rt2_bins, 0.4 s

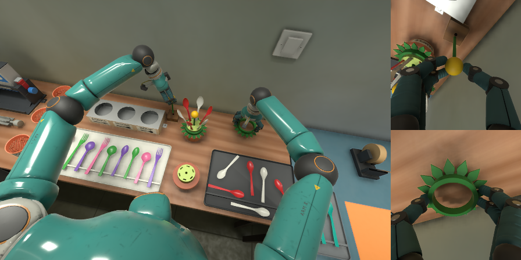R 637 -242 907, 17 -4 -98, 27 96 0, 81, tips 0 -53 145, 12 47 146, -12 43 146. L 625 125 1002, 19 -29 -94, 87 50 2, 23, tips 0 19 146, 12 -22 147, -12 -19 146. Base. Camera 105 -93 1588, 54 10 -84, 25 -97 5

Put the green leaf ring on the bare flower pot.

0 74 150 154 127 128 111 121 128 128 128 128 128 128 128 128 128 109 129 149 128 127 95 239 128 128 128 128 128 128 128 128 128 128 128 128
